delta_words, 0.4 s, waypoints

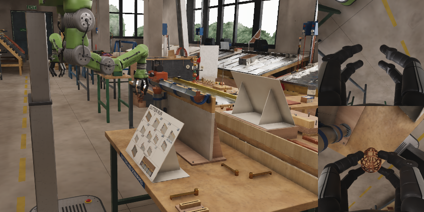R -110 351 1892, -3 100 2, -53 0 -85, 25, tips 18 -21 146, 18 21 146, -18 21 146, -18 -20 146. L -740 296 2256, 0 100 0, -98 0 21, 33, tips 19 24 146, 18 -25 147, -18 -24 147, -18 24 147. Base. Camera 647, 0 22 97, 100 -2 0

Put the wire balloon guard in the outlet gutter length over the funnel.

R right 41 up 135 away 83 tipnear 1 cw 15 tipright 1 close 15t500507498i500492498m500492498r500507498 L right 0 open 1t500500500i500499500m500501499r500500500 B500500500
